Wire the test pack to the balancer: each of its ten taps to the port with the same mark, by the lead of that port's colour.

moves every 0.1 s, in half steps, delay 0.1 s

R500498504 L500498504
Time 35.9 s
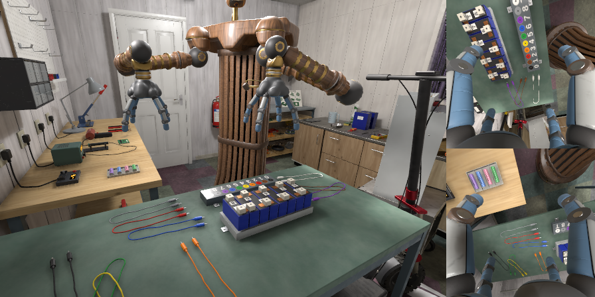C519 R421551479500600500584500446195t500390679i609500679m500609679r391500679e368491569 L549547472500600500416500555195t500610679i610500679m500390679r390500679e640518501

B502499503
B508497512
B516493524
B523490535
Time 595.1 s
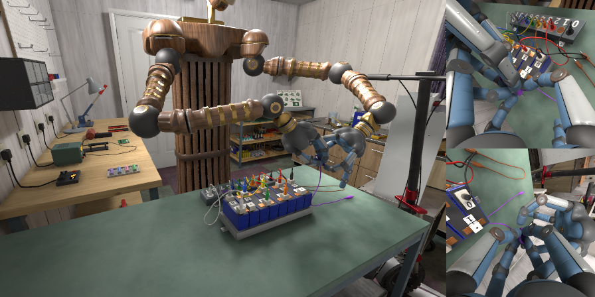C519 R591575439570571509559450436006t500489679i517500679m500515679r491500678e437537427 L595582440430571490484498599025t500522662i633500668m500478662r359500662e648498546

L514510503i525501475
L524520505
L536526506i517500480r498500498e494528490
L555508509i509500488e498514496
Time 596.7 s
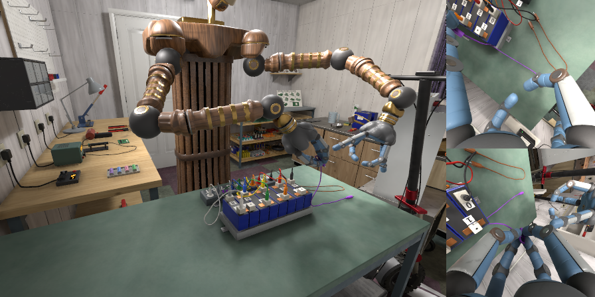C519 R591575439570571509559450436006t500490679i518500679m500515679r491501678e437538427 L640587456465593495475496597024t500522662i646500658m500478662r356500660e650478554

L518572537506492458500e489482469
L511554529504494468500e495510480
L507536518503496480500e500524490
L502516510502498490500e500520492
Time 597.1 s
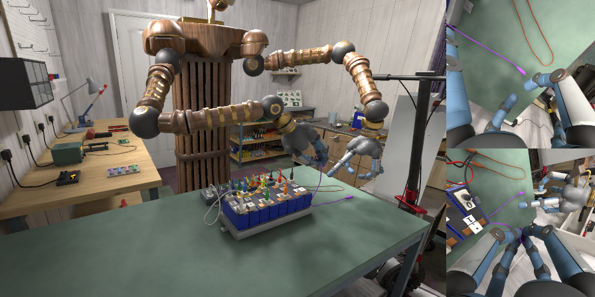C519 R591576439570571510559450436006t500490679i518500679m500515679r491501678e438538427 L646604464495600499468499595024t500522662i646500658m500478662r356500660e649473551

L498502504e500514494
L496496500500500498500e500510494
hold
hold
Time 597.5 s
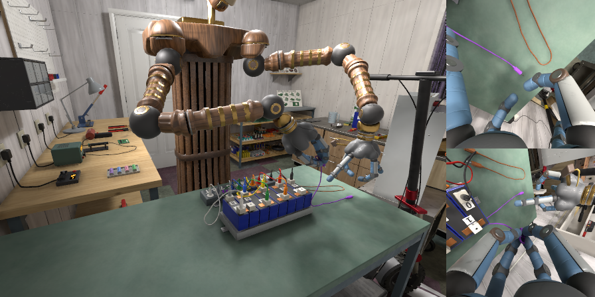C519 R591575439570571510559450436006t500490679i518500679m500515679r491501678e438538427 L646607465500600500468500595024t500522662i646500658m500478662r356500660e649475551

hold
hold
L496528502500498500500
L496558502
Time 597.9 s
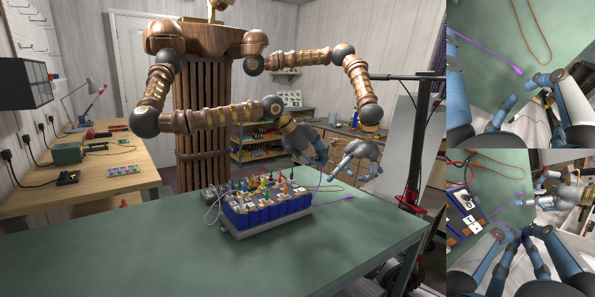C519 R591576439570571510559450436006t500490679i518500679m500515679r491501678e437538427 L646607465500600500467500595024t500522662i646500658m500478662r356500660e649475551

Re504502500 L496570500500498498500e500576490
Re502502500 L496566500500498498500e500576494
L498558502e495558488
L498546502
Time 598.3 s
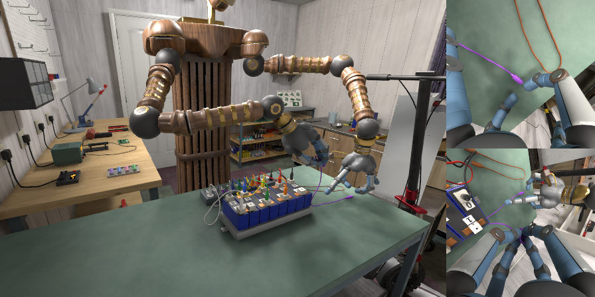C519 R591576439570571510559450436006t500490679i518500679m500515679r491501678e438538427 L646623465500600501466499594024t500522662i646500658m500478662r356500660e650489550

L496532502
R496498502 L496522500
L496518500
L498514502e498532504
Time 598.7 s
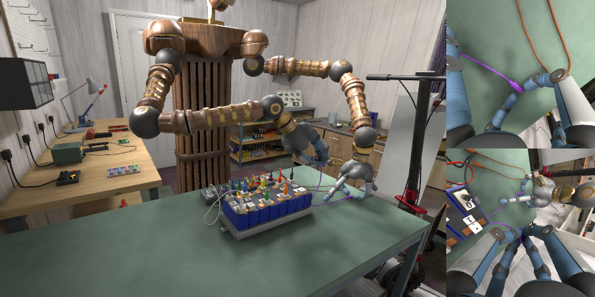C519 R591575439570571509559450436006t500490679i518500679m500515679r491501678e437538427 L646630465500600501466499594024t500522662i646500658m500478662r356500660e649495548

L500506502e498524502
Le498512498
Lm500500501
Lt500501501
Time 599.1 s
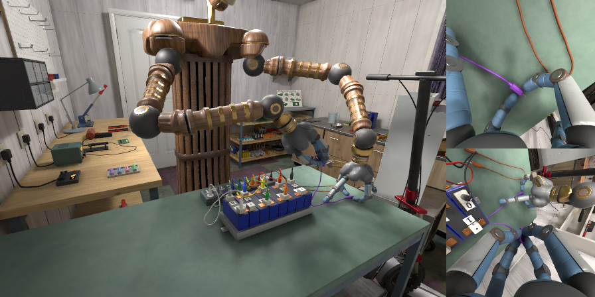C519 R591576439570571510559450436006t500490679i518500679m500515679r491501678e438538427 L646632465500600500466500594023t500521662i646500658m500478662r356500660e649498549

Lt500498501m500502501r498500498
L496500500t500496501m500504501
L496500500500502500500
Lt500496500m500504500
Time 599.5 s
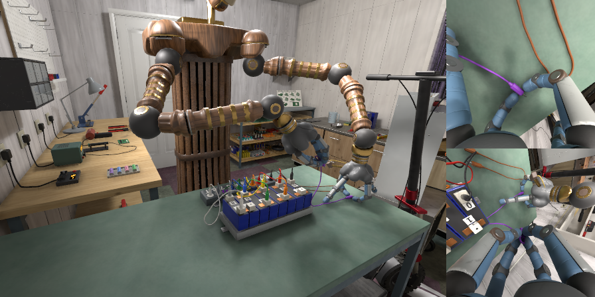C519 R591576439570571510559450436006t500490679i518500679m500515679r491501678e438538427 L646632465500600500466500594018t500519662i646500658m500481662r357500660e649499549

Lt500495500m500504500
Lm500504500
Lt500496501m500504501
Lt500500499m500502498
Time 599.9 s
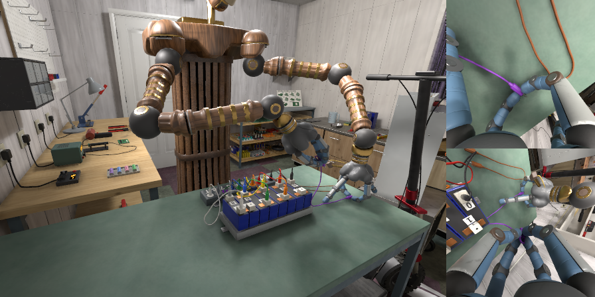C519 R591576439570571510559450436006t500490679i518500679m500515679r491501678e438538427 L646632465500600500467500594009t500514662i646500658m500485662r357500661e649499549

Lt500496496i495500504m500508494r500501500
Lt500492493i493500506m500513489r504500503
Li492500506m500513490r508500506
Lt500492494i492500506m500513491r508500506
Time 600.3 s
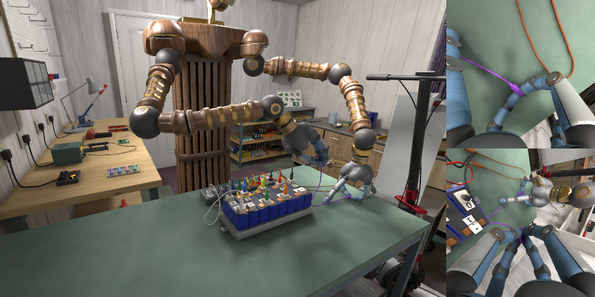C519 R591576439570571510559450436006t500490679i518500679m500515679r491501678e438538427 L646632465500600500467500594007t500513661i641500661m500486661r361500664e649499549

Li492500506r505500504
R496498500 L498494502i492500506r502500501
R490492498502502504500 L498472502t500492494i492500506
R482486495506506508500 L498446500i492500505
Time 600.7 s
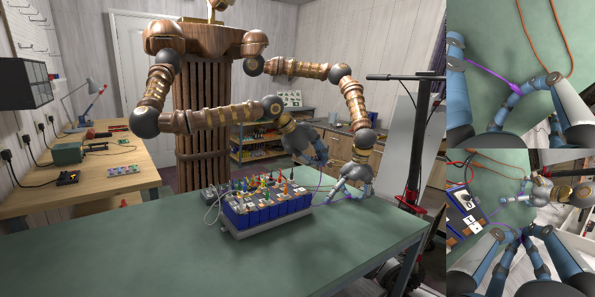C519 R591576439570571510559451436006t500490679i518500679m500515679r491501678e437538427 L646631465499600500467500594006t500513661i636500666m500487661r371500671e649499550

R474480491508510510500 L488426501500500502500i492500505r504500502e504456504
R465478490509514512500e500490496 L478416501498500506500i492500505r506500504e507450512
R459474486511516514500e493472488 L466402502496502510500i492500505r507500504e507452524
R457472484515518517500t500515491i477500487m500477486r520499487e493460482 L456390502497502514500i491500505e508454534
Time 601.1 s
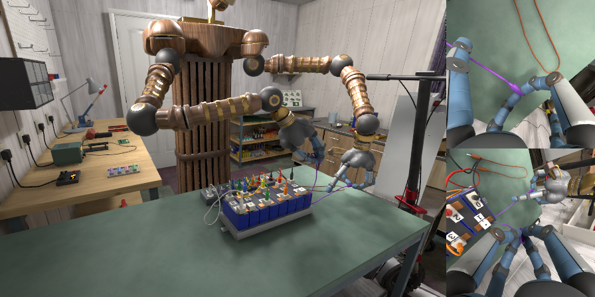C519 R585572436565576508557460428006t500490679i518500679m500515679r491501678e436535426 L643615465497600499467500594006t500513661i626500672m500487661r374500673e651488553

R451468482515520519500e493460482 L454386500495502518500e508456534
R445472481515522521500t500517490i475500485m500474484r522499485e491464486 L454386502495502518500e504460534
R443474477513524521500t500519488i472500482m500472481r525499482e489464488 L452386502495500518500i497500501r502500501e501462532
R441480477513524521500t500520487i471500481m500471480r526499481e489466488 L448388500495502518500e501466528
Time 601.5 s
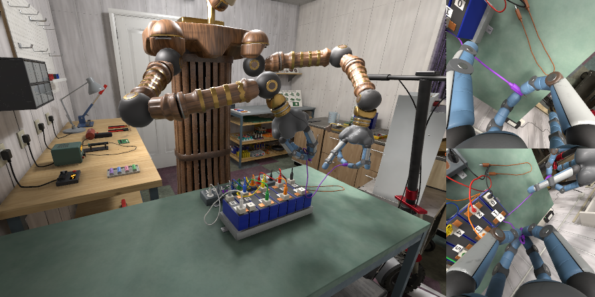C519 R574566431554584507548476416006t500490679i518500679m500515679r491501678e433527422 L633590465485599495468500595006t500513661i619500676m500487661r378500675e652476562

R441486477513526521500e492468490 L440394501495502520500e499474524
R443490477511528522500e494470490 L428402501495502520500i498500500r502500501e501482520
R441492477511528524500m500471481e494470492 L408424502495502520500e501496512
R439494477511530524500e492474492 L392448503495502522500e502508502
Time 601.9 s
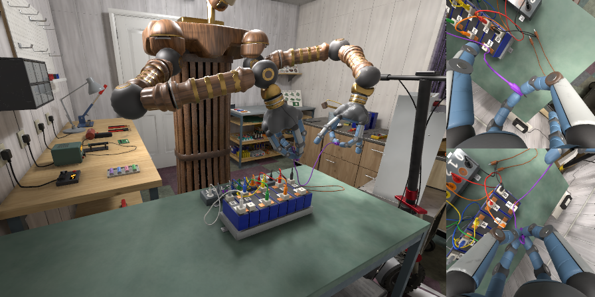C519 R561563426541591505533491406005t500490679i517500679m500515679r491501678e429520420 L618568465472596490469501595006t500513661i616500677m500487661r380500676e652468570

R439496475509530522500e492474494 L382470502495502520500e502516494
R441500477507530522500e494476494 L378486502495502518500e503524488
R445502479505530522500e498476494 L376492502495502520500e503528482
R447506478505530522500e500478494 L376494504495500520500e503532478
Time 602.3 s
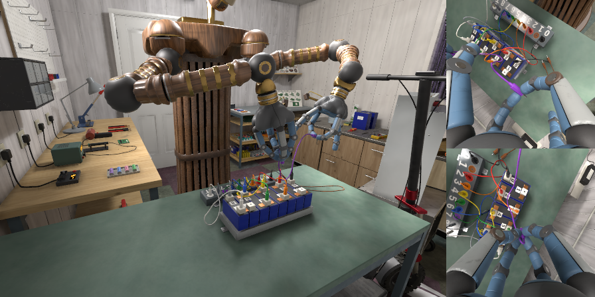C519 R548563420526596503510500401005t500490679i517500679m500515679r491501678e426515419 L593562464460591487470500595006t500513661i615500677m500487661r381500676e652469570

R445510479505528520500 L376494504493500518500e499532470
R443512479503526518500t500517489i475500484m500474483r523499484 L376494502493502518500e498532466
R445520479501526518500t500514492i479500488m500478487r518499488 L374494502493502518500e496536458
R449530480501528520500 L374496504493502518500e494534454
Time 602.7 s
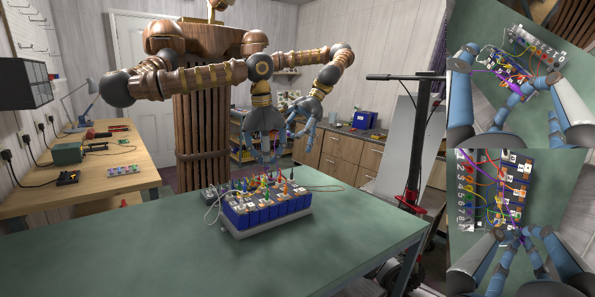C519 R535566414513599502489503401005t500490679i517500679m500515679r491501678e423511418 L566560464448584484471501596006t500513661i615500677m500487661r381500676e652473565

R457534484499526518500 L376496504493502518500e492532450
R467536488499522516500t500515491i477499487m500477486r519499487 L380496504495500518500e487532445
R478536493498514510500t500514491i479499487m500478487r518499488 L390494503495500516500e487526447
R486540499 L404494502495500514500e486522449
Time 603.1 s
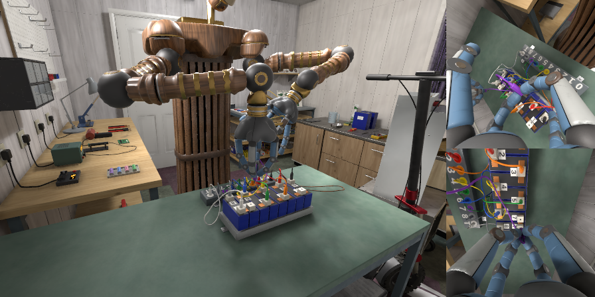C519 R527574410500600500470500405006t500490679i518500679m500515679r491501678e422511418 L539559464438576481471501596006t500513661i615500677m500487661r381500676e650478554

R492534500 L430496503494500510500e488522463
R496526502 L454498504496502508500e491520474
R500514502 L478498503e495514486
Le498512494
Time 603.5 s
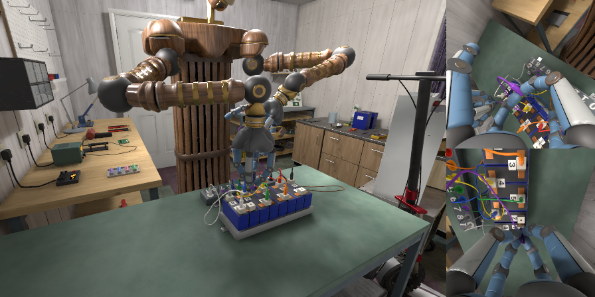C519 R525582410500600500469500405006t500490679i518500679m500515679r491501678e421515419 L525559464433571479472502596006t500513661i615500677m500487661r381500676e648479545

L498500502
hold
L498498500
hold
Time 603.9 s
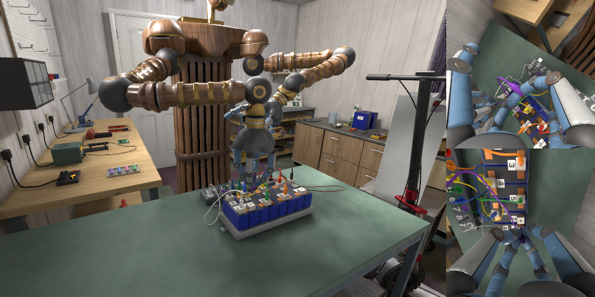C519 R526582410500600500470500405006t500490679i518500679m500515679r491501678e422515419 L525559464433571479472502596006t500513661i615500677m500487661r381500676e648480545

hold
L498500500
hold
hold
hold
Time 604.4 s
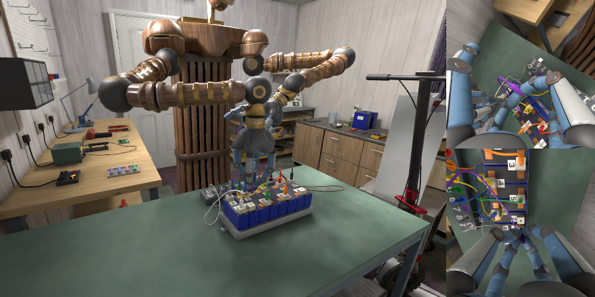C519 R526582410500600500470500405006t500490679i518500679m500515679r491501678e422515419 L525559463433571479472502596006t500513661i615500677m500487661r381500676e648480545

R498512502
R498528502
R500534504
R500532502
R498528502500500498500
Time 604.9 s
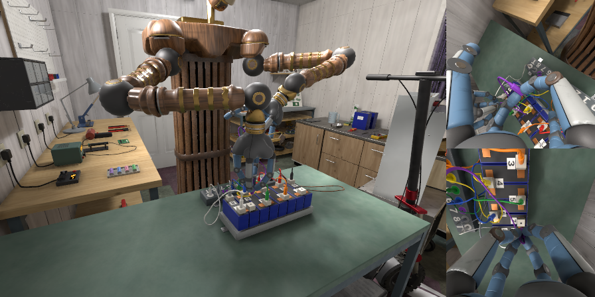C519 R526587410500600500470500405006t500490679i518500679m500515679r491501678e422518420 L525559463433571479472502596006t500513661i615500677m500487661r381500676e648480545

R498524504
R498516504
R498510502500500500500
R500510502
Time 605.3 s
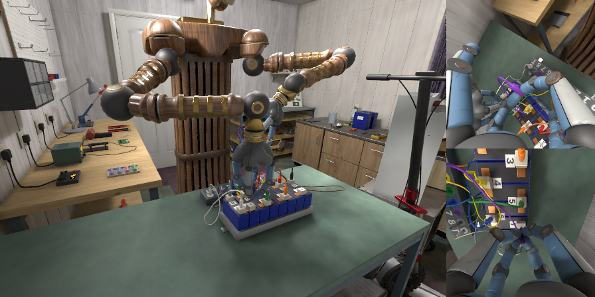C519 R526592410501600500470500405006t500490679i518500679m501515679r491501678e421521421 L525559463433571479472502596006t500513661i615500677m500487661r381500676e648480545

R500510502
Rt500515491i477500487m500477486r519499487
Rt500517490i475500485m499474484r522499485
Rt500518489i472500483m499472482r524499483
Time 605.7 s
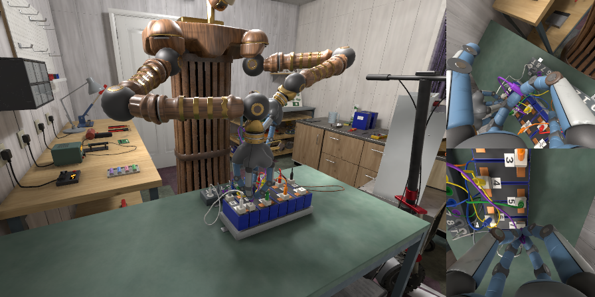C519 R526593410501600500469500405005t500490678i518500679m501515679r491501678e421522422 L525559464433571479472502596006t500513661i615500677m500487661r381500676e648480545

Rt500519488i471500482m500471481r525499482
R498506504
R498500504
R498494502
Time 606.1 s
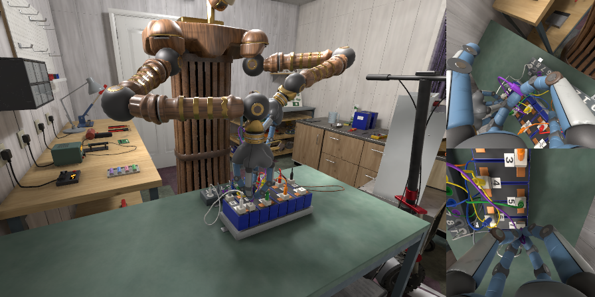C519 R526593410501600500470500405005t500490678i518500679m500515679r491501678e421522422 L525559463433571479472502596006t500513661i615500677m500487661r381500676e648480545

R500496500
R500500500t500514492i478500487m500478487r518499488e510492496
R500506500i479500488e508496498
R498508500
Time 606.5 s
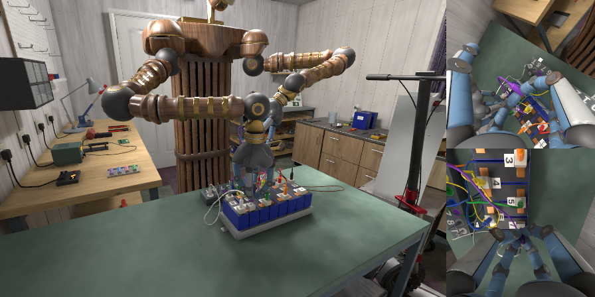C519 R526593410500600500470500405005t500490678i518500679m500515679r491501678e422521421 L525559463433571479472502596006t500513661i615500677m500487661r381500676e648480545

R498508502t500515491i476500486m499476485r520499487
Rt500517489i473500483m499473482r523499484
Rt500519488i471500481m499470480r525499482
hold
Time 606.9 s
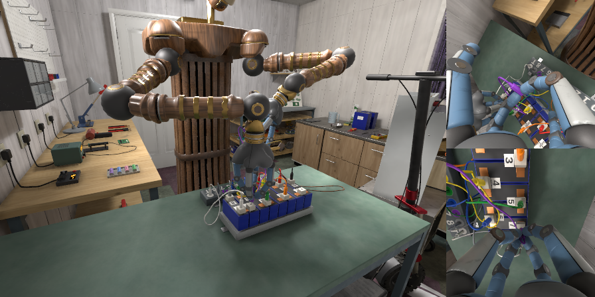C519 R526593410501600500470500405005t500490678i518500679m500515679r492501678e422521421 L525559464433571479472502596006t500513661i615500677m500487661r381500676e648480545

hold
R498502502
R498496502
R496494504
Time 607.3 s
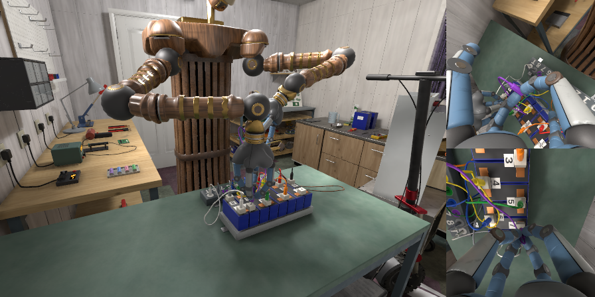C519 R526593410500600500470500405005t500491678i518500679m500515679r492501678e422521421 L525559464433571479472502596006t500513661i615500677m500487661r381500676e648480545

R496494506t500517490i474500485m500474484r522499485
R496498506t500513492i479500488m500478487r518499489 L498498504
R496504506
R498508504
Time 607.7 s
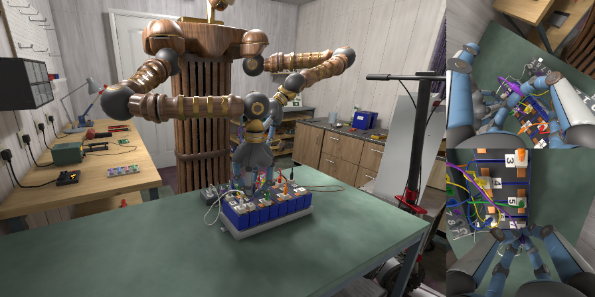C519 R526593410500600500469500405005t500490679i518500679m500515679r491501678e421521421 L525559464433571479472502596006t500513661i615500677m500487661r381500676e648480545

R500508502t500514492
Rt500516490i476500485m499476485r520499486
R498508504t500517489i473500483m499473482r523499484
Rt500519488i471500481m499471480r525499482
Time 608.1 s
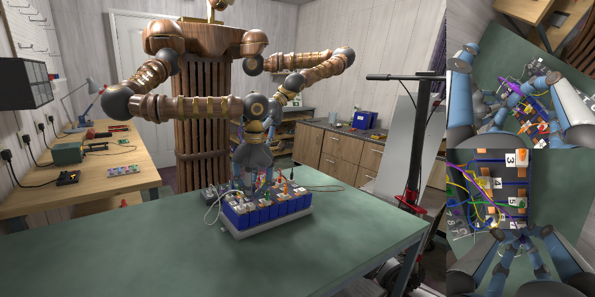C519 R526593411501600500469500405005t500490679i518500679m501515679r492501678e421522421 L525559464433571479472502596006t500513661i615500677m500487661r381500676e648480545

hold
Rm500471481
R498502502
R500496502
R502494502
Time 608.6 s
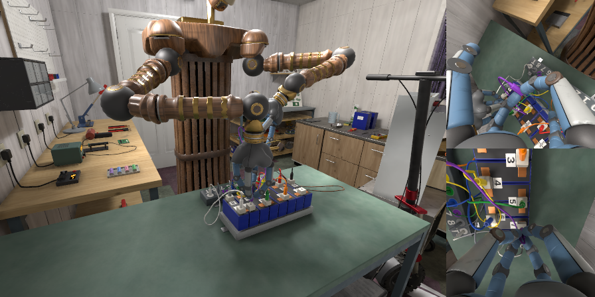C519 R525593411500600500469500405005t500490678i518500679m500515679r492501678e421522421 L525559464433571479472502596006t500513661i615500677m500487661r381500676e648480545

R502494502t500517490i474500485m500474484r522499485
R502500502t500513492i479500488m500479487r518499489
R502504502
R500508502
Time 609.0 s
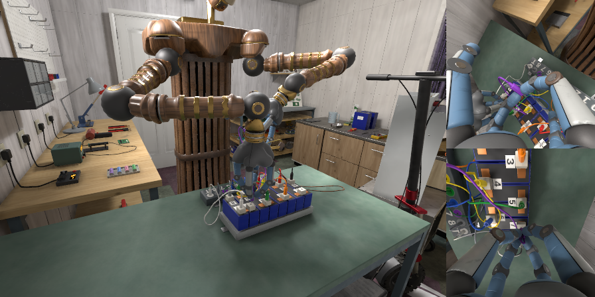C519 R526593411500600500469500405005t500490679i518500679m500515679r491501678e422522421 L525559464433571479472502596006t500513661i615500677m500487661r381500676e648480545

R498508502t500515491i477500486m500477486r519499487
R498508502t500516490i474500484m500474484r521499485
Rt500518488i472500482m500472482r524499483 Lm502513491r501500500
Rt500519488i471500481m500471481r525499482
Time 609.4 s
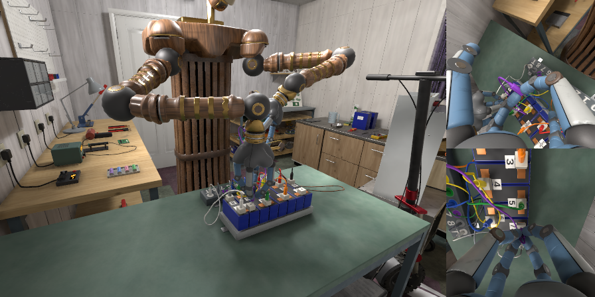C519 R526593411501600500469500405005t500490678i518500679m500515679r492501678e422522421 L525559464433571479472502596006t500513661i615500677m500487661r381500676e648480545

R498508502
Lr502500501
hold
R498502502
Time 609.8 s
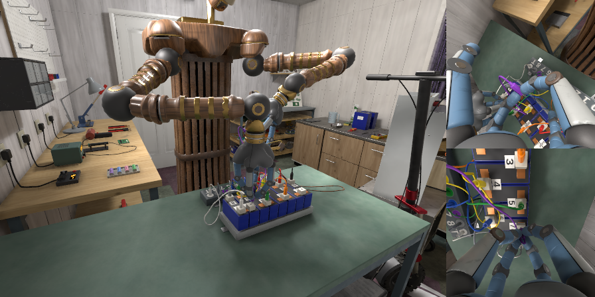C519 R526593410501600500470500405005t500491678i518500679m500515679r492502677e422522421 L525559464433571479472502596006t500513661i615500677m501487661r382500676e648480545

R498496502
R496494500
R492494500t500516490i474500484m500474483r522499485
R492498500t500513492i479500488m500478487r517499489 Lm500513491r501500500
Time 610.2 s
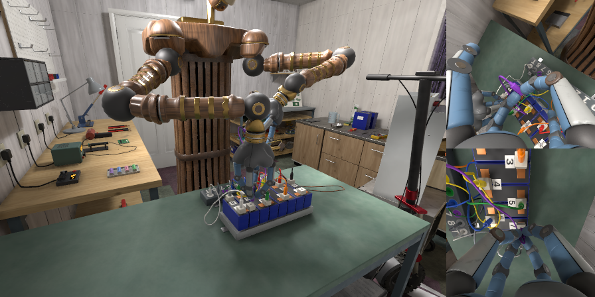C519 R526593410500600500470500405005t500490678i518500679m500515679r492501678e422522421 L525559463433571479472502596006t500513661i615500677m501487661r384500677e648480545

R494504500e502496498
R496508502
R498508502
Rt500516491i476500486m500476485r520499487
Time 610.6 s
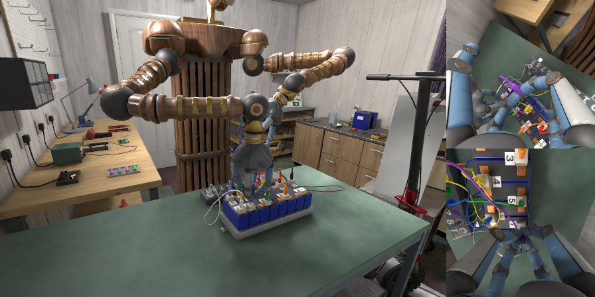C519 R525594410500600500469500405005t500490679i518500679m500515679r491501678e421521421 L525559464433571479472502596006t500513661i615500677m500487661r385500677e648480545

R498502502t500517489i473500483m500473482r523499484
Rt500519488i471500481m500471480r525499482
hold
hold
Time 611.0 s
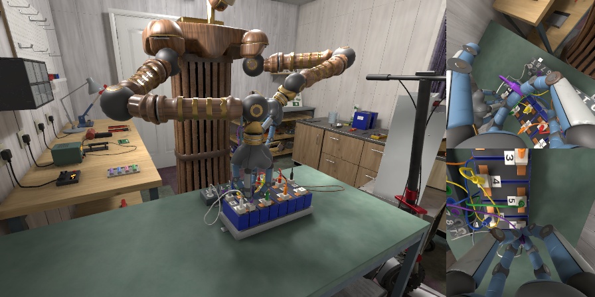C519 R525594410500600500469500405005t500490678i518500679m500515679r492501678e421522421 L525559464433571479472502596006t500513661i615500677m500487661r385500677e648480545

hold
R500506506
R500510508
R500518506
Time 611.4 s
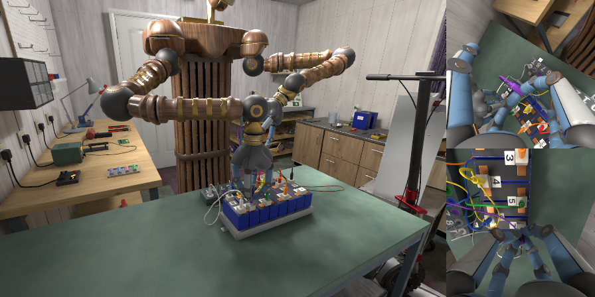C519 R525595410500600500469500405005t500490678i518500679m500515679r492501678e421522421 L525559464433571479472502596006t500513661i615500677m500487661r385500677e648480545

R500524504
R498530504
R500532502
R500530502
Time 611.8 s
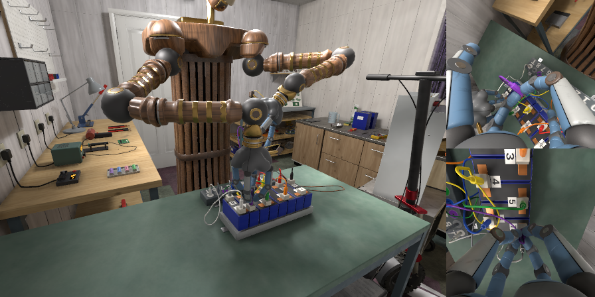C519 R525597411501600499469500405004t500491678i518500679m500515679r492501677e421524422 L525559464433571479472502596006t500513661i615500677m500487661r385500677e648480545

hold
hold
hold
R500516500 Lm499513490
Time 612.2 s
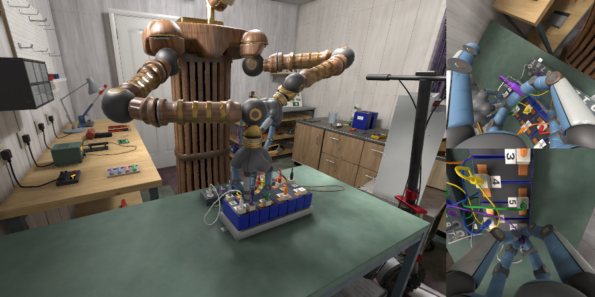C519 R525597411501600499470500405003t500491678i517500678m498514678r492502677e421524422 L525559464433571479472502596006t500513661i615500677m500487661r385500677e648481545

R500504500
R500500500
R500496500
R500494502e506490496
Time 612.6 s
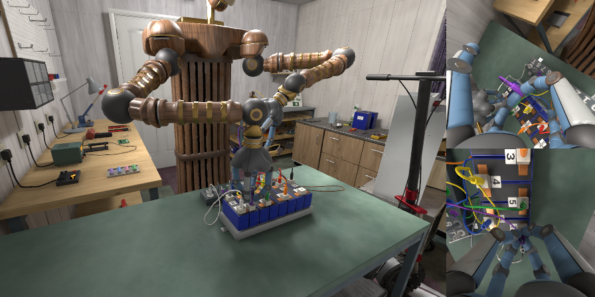C519 R525597411500600500470500405004t500491678i517499679m498514679r492501677e421524422 L525559463433571479472502596006t500513661i615500677m500487661r385500677e648481545

R500494502e506490496
Re508494498
hold
R500494502
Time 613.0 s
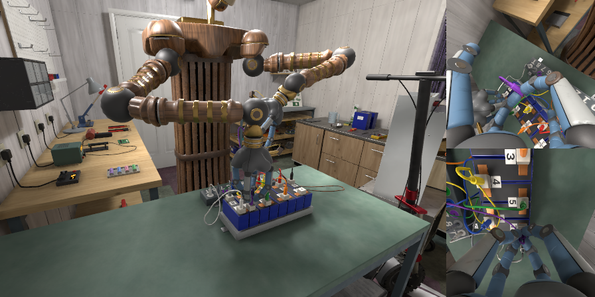C519 R525597411500600500469500405004t500491678i517499679m498515679r492501677e421523422 L525559463433571479472502596006t500513661i615500677m500487661r385500677e648480545

hold
Ri472501482m502472482
R500498500t500510492i480501487m502480487r515499488
R500502500t500496498i495501495m502497495r498498497
Rt500486501i506501500m502509500r485499502
R500496502t500485502i507501501m502511501r483499503
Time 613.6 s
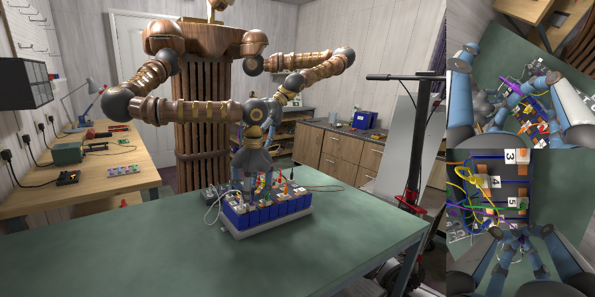C519 R525597411500600500469500405007t500488677i518499678m498515677r490500676e421523422 L525559464433571479472502596006t500513661i615500677m500487661r385500677e648480545

R498480502t500487502i508501501m503512502r483500503
R498464502t500495500i505500501m501506501r492500501
R498454502t500499500i501500500m500501500r498500500
R498450502t500501500r501500500
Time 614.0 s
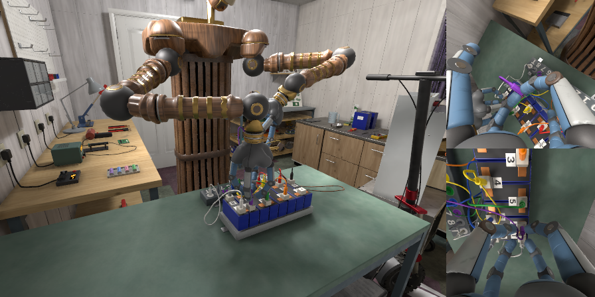C519 R525592411501600500469500405032t500474679i525500679m500526679r473500679e421521421 L525559464433571479472502596006t500513661i615500677m500487661r385500677e648480545

R498434502r502500500e506466490
R496418506502496500500e501456488
R479422519502482492500
R458438534503468482500
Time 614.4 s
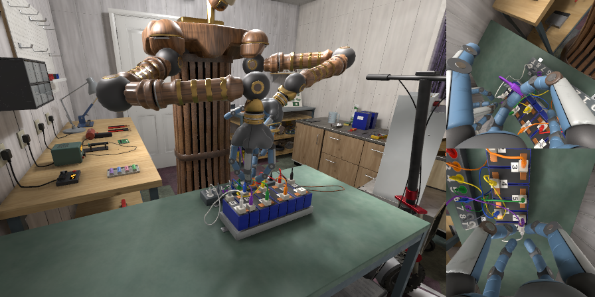C519 R525576411502600500473501404030t500475679i525500679m500525679r475500679e420514419 L525559464433571479472502596006t500513661i615500677m500487661r385500677e648480545

R438454547505454472500
R427468557503444468500e376532548
R423474560498440464500
R425476562496440462500
